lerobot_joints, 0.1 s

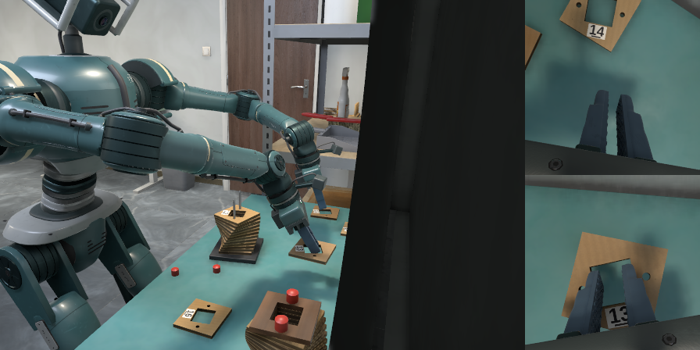R joints 87 4 -109 74 -116 54 64, 577 61 876, 48 16 -86, 33 -94 0, 20. L joints 74 51 -85 94 -118 74 63, 549 293 883, 31 11 -94, 30 -96 -1, 10. Torso joints 399. Base. Camera 720 -672 1281, -32 89 -31, 94 34 1
{"right_j1.pos": 87.3, "right_j2.pos": 4.1, "right_j3.pos": -108.9, "right_j4.pos": 73.8, "right_j5.pos": -116.2, "right_j6.pos": 54.2, "right_j7.pos": 64.2, "right_grip.pos": 18, "left_j1.pos": 74.1, "left_j2.pos": 51.3, "left_j3.pos": -85.1, "left_j4.pos": 94.0, "left_j5.pos": -118.2, "left_j6.pos": 74.4, "left_j7.pos": 63.5, "left_grip.pos": 9, "t1.pos": 399.4, "forward.pos": 0.0, "left.pos": 0.0, "turn_left.pos": 0.0}

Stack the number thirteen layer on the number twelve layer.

{"right_j1.pos": 91.1, "right_j2.pos": 4.1, "right_j3.pos": -107.1, "right_j4.pos": 82.2, "right_j5.pos": -116.7, "right_j6.pos": 60.6, "right_j7.pos": 71.9, "right_grip.pos": 24, "left_j1.pos": 71.9, "left_j2.pos": 48.1, "left_j3.pos": -84.9, "left_j4.pos": 81.0, "left_j5.pos": -117.3, "left_j6.pos": 68.3, "left_j7.pos": 56.1, "left_grip.pos": 9, "t1.pos": 399.4, "forward.pos": 0.0, "left.pos": 0.1, "turn_left.pos": 0.0}
